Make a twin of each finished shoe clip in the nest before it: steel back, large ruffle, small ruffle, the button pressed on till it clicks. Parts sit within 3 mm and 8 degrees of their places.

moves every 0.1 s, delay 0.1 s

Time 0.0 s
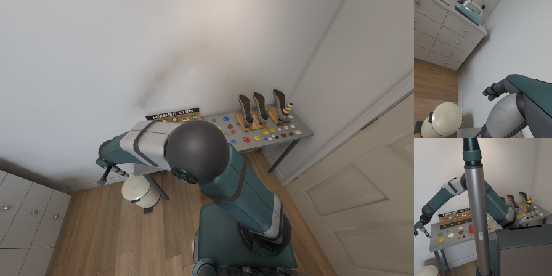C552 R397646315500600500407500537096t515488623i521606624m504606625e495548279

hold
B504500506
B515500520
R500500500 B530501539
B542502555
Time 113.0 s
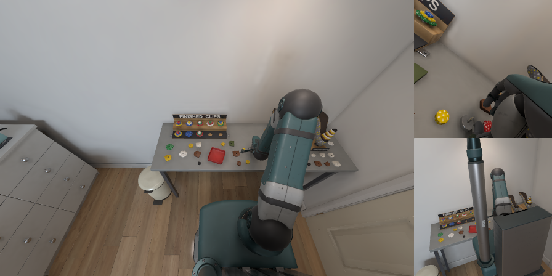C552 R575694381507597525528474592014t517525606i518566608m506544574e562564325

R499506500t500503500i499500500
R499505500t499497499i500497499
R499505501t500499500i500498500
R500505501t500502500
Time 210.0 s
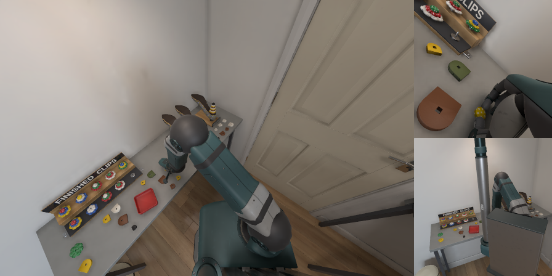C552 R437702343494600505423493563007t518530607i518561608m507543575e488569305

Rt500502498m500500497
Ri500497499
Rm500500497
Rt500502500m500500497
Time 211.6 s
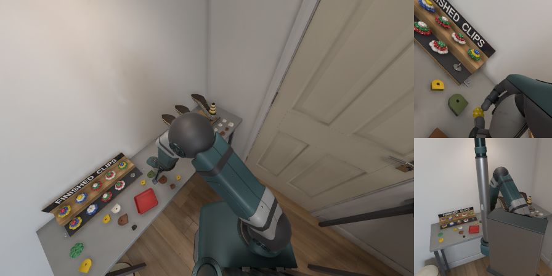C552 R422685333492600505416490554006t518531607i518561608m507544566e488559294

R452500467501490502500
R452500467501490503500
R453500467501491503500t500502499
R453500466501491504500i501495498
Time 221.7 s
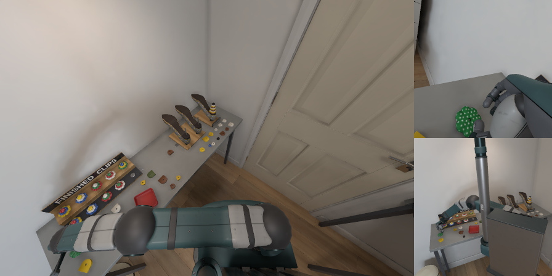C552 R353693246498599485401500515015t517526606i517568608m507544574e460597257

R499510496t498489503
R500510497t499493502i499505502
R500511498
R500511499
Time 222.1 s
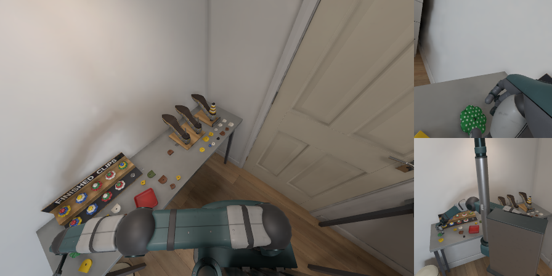C552 R353697245498599486401500514033t515514609i515580610m507544574e459601256

R500510499
R500509499
hold
R500502500
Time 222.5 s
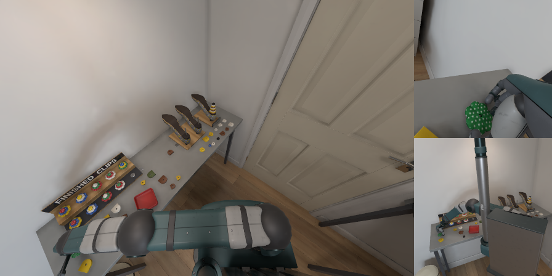C552 R353701245498599485401500514034t515513609i515580610m507544574e458604256

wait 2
R500502500t501506497i501495497
R500503500
R500503500
Rt500500501i500500501
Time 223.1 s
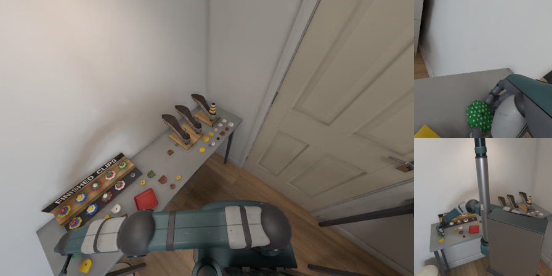C552 R353702245498599485401500514029t516517607i516578608m507544574e458605256

Rt499501501i500497501m500500498
Ri500496500m500500497
Rt500504499i501495498
Rm500500497
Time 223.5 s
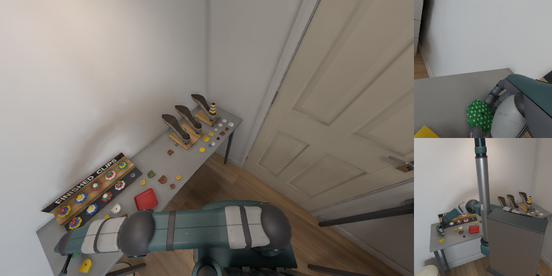C552 R353702245498599485401500514029t516516607i516577608m507544572e458605256

hold
Rm500500497
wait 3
Rm500500499
Rm500500498
hold
Rt500503499i500497499m500500498
hold
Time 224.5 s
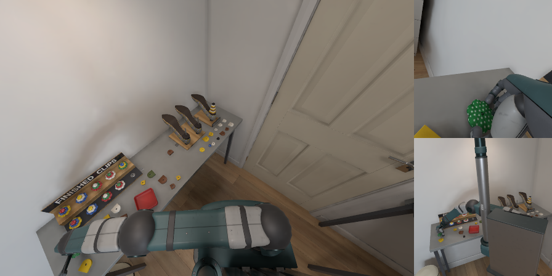C552 R353702245498599485401500514029t516517607i516577608m507544566e458605256

hold
R500496500t500502500m500500501
R501490501
R502479504500501501500i501497500
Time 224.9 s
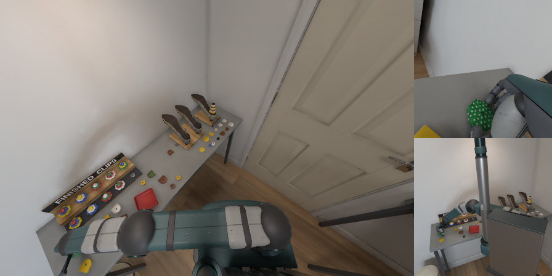C552 R353701245498599485401500514029t516517607i516578607m507544566e459603256

R504471509499502502500m500500501
R509466520498505503500
R514468533498508505500i500497499
R519477545497510507500
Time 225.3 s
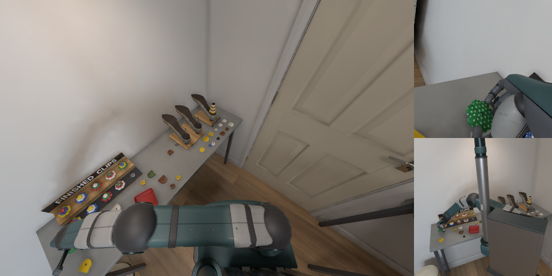C552 R356688253492598484402496521029t516517607i516578608m507544567e462589260

R522489551496512508500
R523497553496513508500
R523499554496514509500
R524500555496514510500
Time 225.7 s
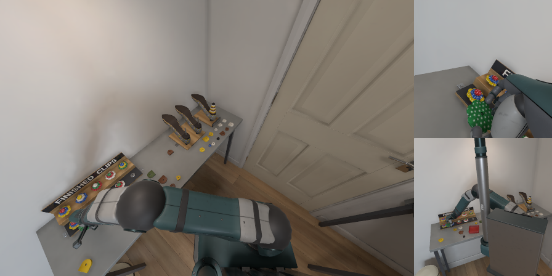C552 R364685273477595481409486539029t516517607i516578608m507544567e467578269

R524500555496514511500
R524501555497514511500
R523501555497513511500
R523501555498513511500
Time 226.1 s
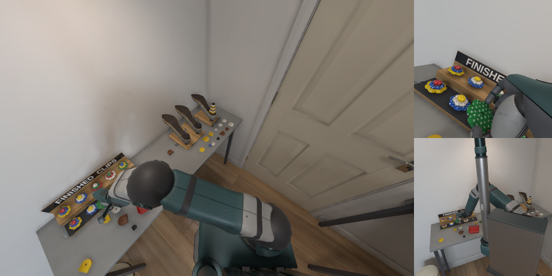C552 R373685295458589483422474557029t516517607i516578608m507544567e470575278

R523501554498513510500
R524501554498513509500
R524503554499512508500
R521506550500511506500
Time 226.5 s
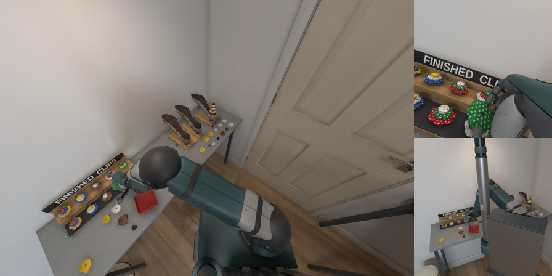C552 R382685317444582489437467570029t516517607i516578608m507544567e473577289

R518511544500509503500
R513513532500506501500
R509512520500504500500
R505507509
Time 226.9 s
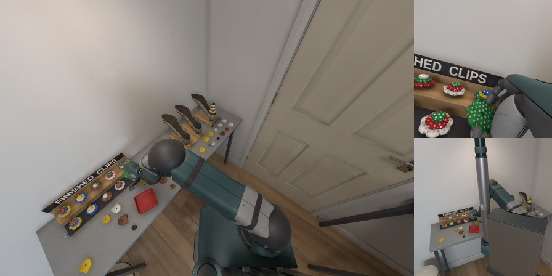C552 R388690331441581494445465576029t516517607i516578608m507544567e473581295

R502502504
hold
hold
R501504499
R501508499
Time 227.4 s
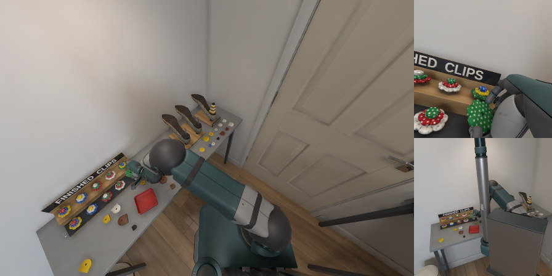C552 R388690332441581495445465576029t516517607i516578608m507544567e473582296

R500509499
R500507500
R500505500
R500505500
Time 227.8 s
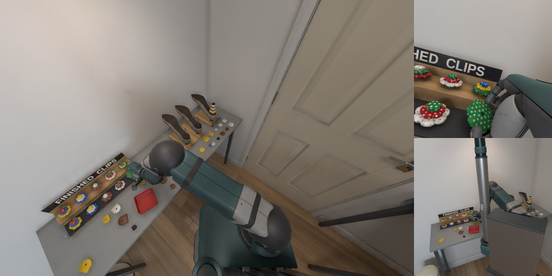C552 R388694332441581494445465576029t516517607i516578608m507544567e472585297

hold
hold
R500500500
hold
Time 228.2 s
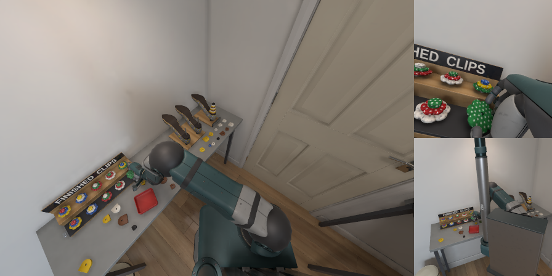C552 R388695332441581494445465576029t516517607i516578607m507544567e472585297

Rt500502499i500498500
Rt500501500i500499500
Rt500499500i500501500
Rt499496502i499503504
Rt499494505i500505507
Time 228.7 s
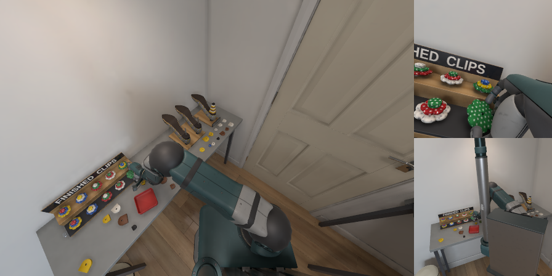C552 R388695332441581494445465576030t516516607i516579608m507544567e472585297

Rt499493507i500506509m500500503
Rt499497504i500503504m500500505
Rt498497503i500504502m500500505
Rt498497502m500500504
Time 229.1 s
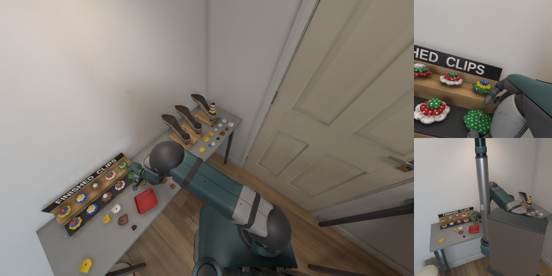C552 R388694332441581495445465576035t516512613i515580616m507544571e472585297

R499502499t497497502i499505500
R499501499t498496502
R499500499i500505500
R500499499i500504500
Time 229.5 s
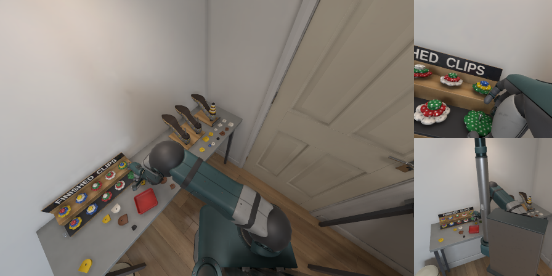C552 R388694331441581494445465576036t514512615i515583615m507544574e472584296

R502494499t500496500
R506487500
R517482501500501500500t501500499i500499500
R530481502500503500500t501502499i500498500
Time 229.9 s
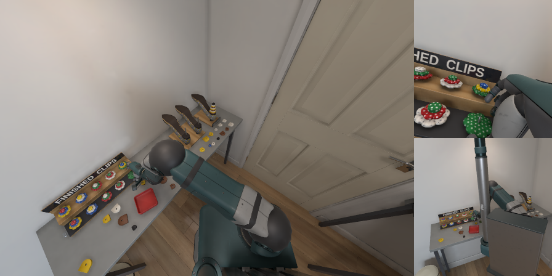C552 R389691331441581494445465576042t514508615i515586615m507544574e474582296

R543486502500504499500i500497500
R550492503500504497500
R554497503500504495500
R555499503499504493500
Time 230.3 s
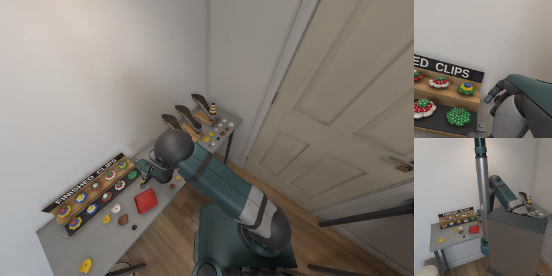C552 R408685332443582498449467579038t515510614i515583615m507544574e482569298

R555500505499505492500
R554500507498505491500
R554500510498506491500
R554500514498507491500
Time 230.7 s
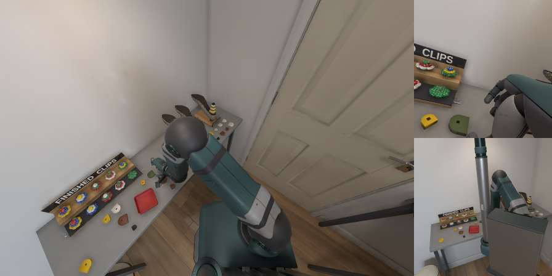C552 R430685334452588500451473583038t515510614i515583615m507544574e491562300

R552500519497508490500
R551500523497508490500
R549500527497509491500
R548500531496510491500
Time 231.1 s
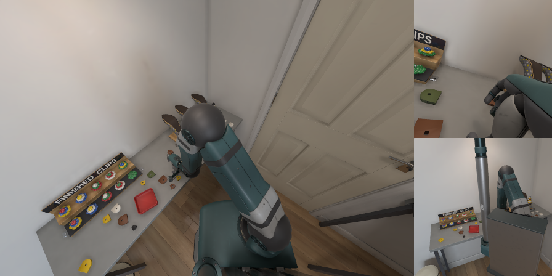C552 R452685342464593501458483589038t515510614i515583615m507544574e501556304

R545500535495510491500
R543500538496510492500
R541500540496510493500
R540500541496510494500
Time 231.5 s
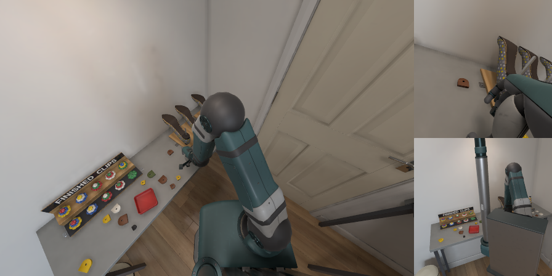C552 R470686356474597500469492595038t515510614i515583615m507544574e511554309

R540502542496509494500
R539505541497509495500
R536510536498509497500
R531514529499508499500
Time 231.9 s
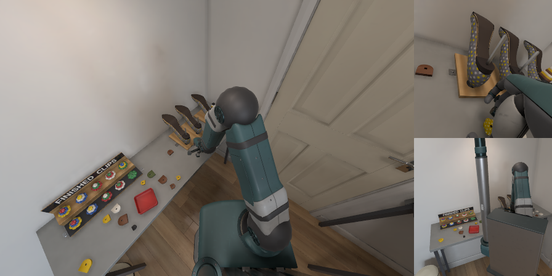C552 R485687372481598497482500598038t515510614i515583615m507544574e518556315

R523516519500506500500
R514514510
R507508504501501500500
R503503501
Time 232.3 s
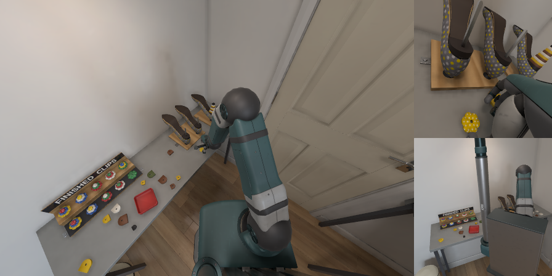C552 R492693379481598498489500599038t515510614i515583615m507544574e520560321

R502500501500500500500
hold
hold
R498505499t500504495i501495492
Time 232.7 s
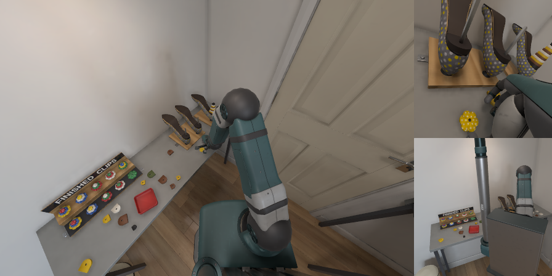C552 R493693379481598498489500599038t515510614i515583615m507544574e521561321

R496511499500499500500t501505493
R495516500t501505494i501496494
R496519500500499500500t500504496i500497498
R497516500t500501500i500499500
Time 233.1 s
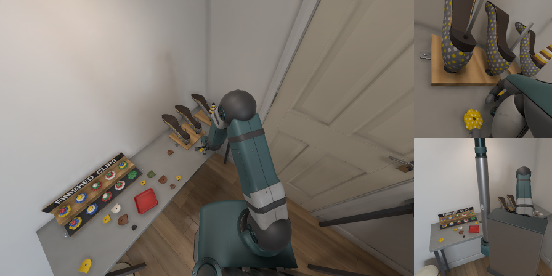C552 R492698379482598498488500599030t516515608i516578608m507544574e519565324

R499511500t500504499i500496499m500500499
R500505499t500502500i500498500m499500500
Rt501505498i501495499m500500499
R500501500t500499500i500501501m500500501
